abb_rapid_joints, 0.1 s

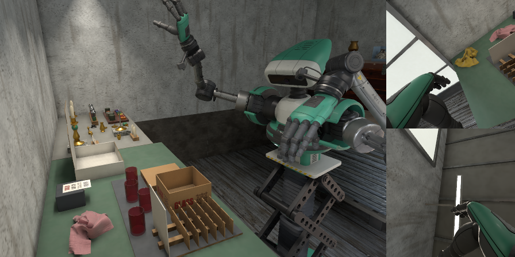R joints 113 46 -68 95 -35 -39 35, 578 -202 784, 69 -45 57, 0 78 62, 96, tips 15 -12 123, 21 106 124, 4 106 125, -13 107 122, -28 104 102. L joints 82 66 -28 103 74 -106 24, 471 365 412, 0 1 -100, -100 0 0, 96, tips 15 12 123, 21 -106 124, 4 -106 125, -13 -107 122, -28 -104 102. Torso joints 249. Base. Camera 975 748 651, -46 -84 -29, -87 49 -2
T_ROB_R: MoveAbsJ [112.6,46.4,-68.0,95.4,-35.1,-39.3,35.0], vmax, fine, tool0;
T_ROB_R: g_MoveTo 96.0;
T_ROB_R: Set_thumb [15.0,-12.1,123.1];
T_ROB_R: Set_index [21.1,105.7,124.2];
T_ROB_R: Set_middle [4.0,106.3,125.3];
T_ROB_R: Set_ring [-12.5,106.7,121.6];
T_ROB_R: Set_little [-28.2,104.4,102.2];
T_ROB_L: MoveAbsJ [81.7,66.2,-27.5,103.3,74.1,-106.4,23.8], vmax, fine, tool0;
T_ROB_L: g_MoveTo 96.0;
T_ROB_L: Set_thumb [15.1,12.0,123.1];
T_ROB_L: Set_index [21.1,-105.7,124.2];
T_ROB_L: Set_middle [4.0,-106.2,125.3];
T_ROB_L: Set_ring [-12.5,-106.9,121.5];
T_ROB_L: Set_little [-28.1,-104.4,102.2];
Set_torso [249.3];
Set_base [0.0,0.0,0.0];

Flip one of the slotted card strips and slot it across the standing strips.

T_ROB_R: MoveAbsJ [113.1,43.8,-64.8,94.2,-17.3,-47.0,33.3], vmax, fine, tool0;
T_ROB_R: Set_thumb [14.9,-12.0,123.1];
T_ROB_R: Set_ring [-12.6,106.7,121.6];
Set_base [0.1,0.1,0.0];
